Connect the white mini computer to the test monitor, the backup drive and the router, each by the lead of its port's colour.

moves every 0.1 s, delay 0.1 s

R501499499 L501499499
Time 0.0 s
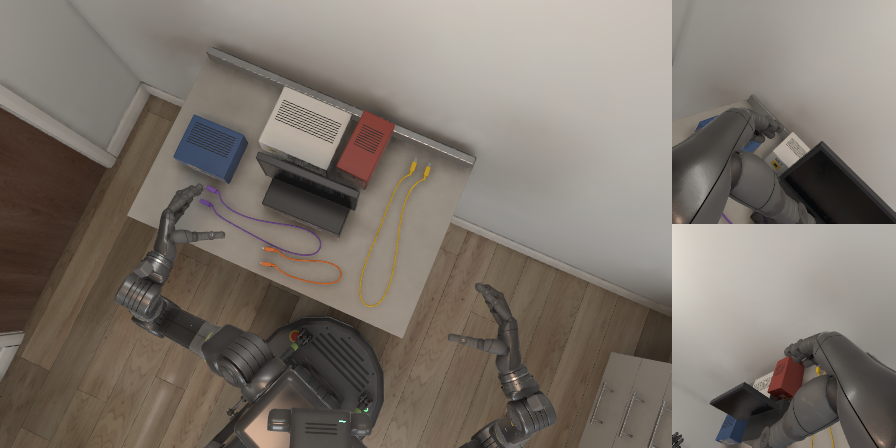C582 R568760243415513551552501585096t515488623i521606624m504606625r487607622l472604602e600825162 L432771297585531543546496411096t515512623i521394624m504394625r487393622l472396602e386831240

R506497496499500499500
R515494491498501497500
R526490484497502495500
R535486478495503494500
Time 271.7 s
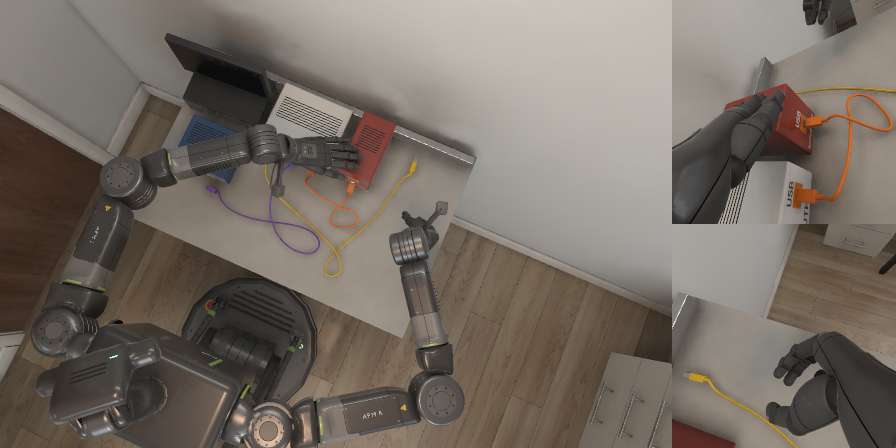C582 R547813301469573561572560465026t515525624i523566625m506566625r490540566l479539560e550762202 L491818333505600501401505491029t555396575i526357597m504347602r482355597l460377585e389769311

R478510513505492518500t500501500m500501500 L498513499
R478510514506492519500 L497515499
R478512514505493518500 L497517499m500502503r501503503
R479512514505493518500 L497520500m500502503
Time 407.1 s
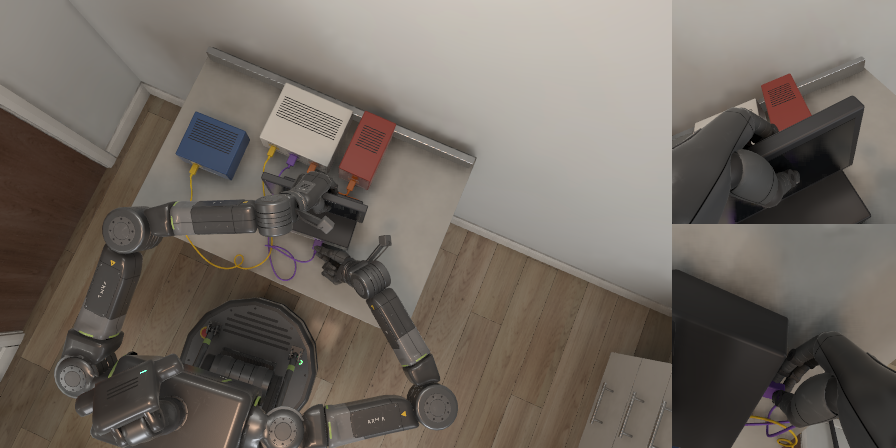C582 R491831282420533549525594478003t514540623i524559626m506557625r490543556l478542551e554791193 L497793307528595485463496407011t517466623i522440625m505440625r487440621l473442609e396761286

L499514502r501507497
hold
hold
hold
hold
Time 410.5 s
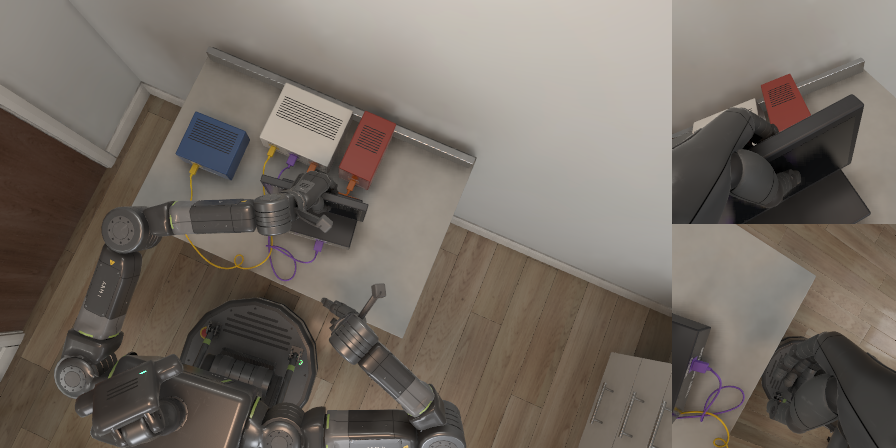C582 R499792247441569542560572466022t515528625i524565625m506565625r490540566l479539560e555775183 L497793307530594485463496407011t518467624i522440625m505441624r488442620l473444609e395762287

hold
L497503500499501499500
L496504501499502499500
L493504503499504500500
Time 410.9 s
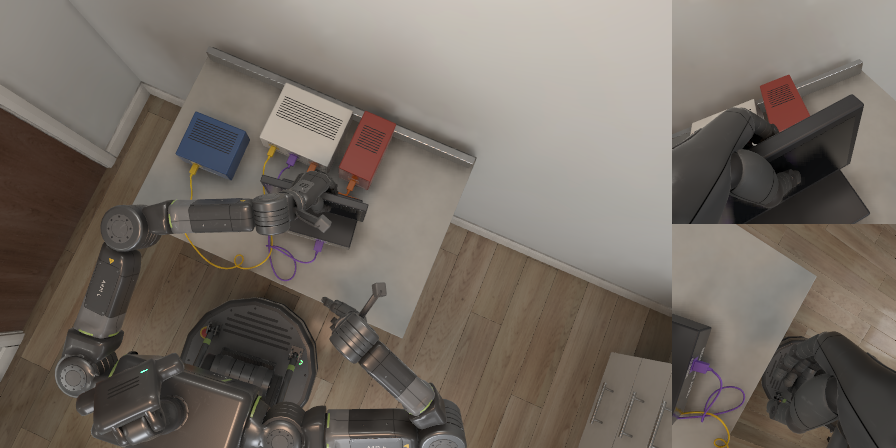C582 R499792247441569542560572466022t515528625i524565625m506565625r490540566l479539560e555774183 L497793307531594484462497408011t518466624i522440625m505441624r488442620l473444609e394762288

L491504504499504501500
L490504505499505500500
L489503506499504500500
L489503506499504501500
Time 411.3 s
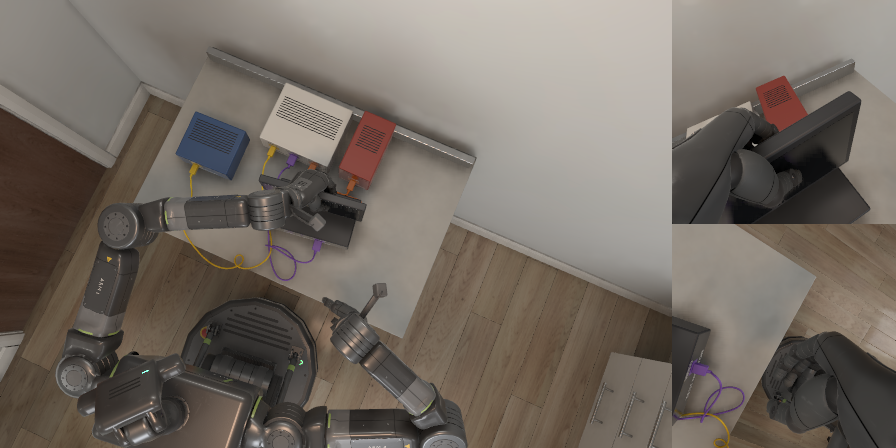C582 R499792247441569542560572466022t515528625i524565625m506565625r490540566l479539560e555774183 L496793308530594482456497411011t520467624i522440625m505442624r488444620l473445609e391763289

Lm500515493r500502500l500501500e496500501
L492503504499501501500
hold
Lt504448463m499514493r500503499
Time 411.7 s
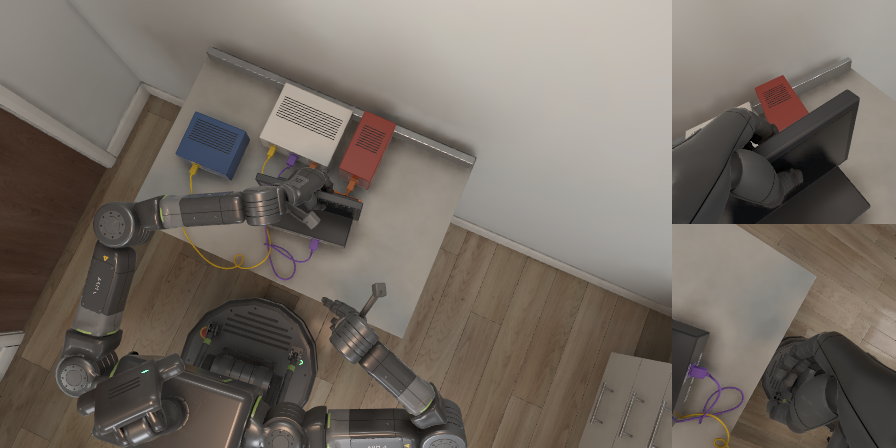C582 R499792247441569542560572466022t515528625i524565625m506565625r490540566l479539560e555774184 L494793308529594481453496412011t520467624i522440625m506442624r488444620l473446609e390763289

hold
hold
hold
L498502502499500500500t502455474i498525488m501510495
L499501501499500499500t499484495i499509498m501503499r500501500
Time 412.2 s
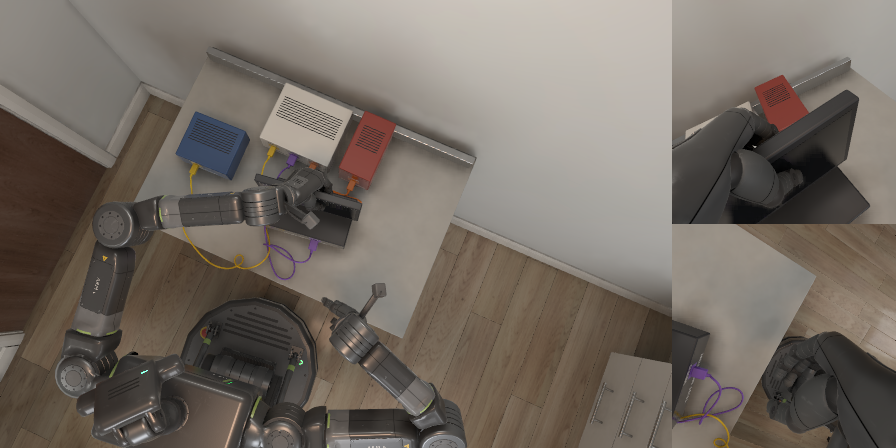C582 R499792247441569542560572466022t515528625i524565625m506565625r490540566l479539560e555774184 L494793308529594481453496412011t520467624i522440625m503443624r488445620l473446609e390763289

L499501501t500501500i500499500m500499500r500499500l500499500
L499501500i501499500r500498500l500498500
L499500499t500500499i501498500m500498500r500497500l500497500
L499498499t500500499i500498500m500497500r500497500l500497500
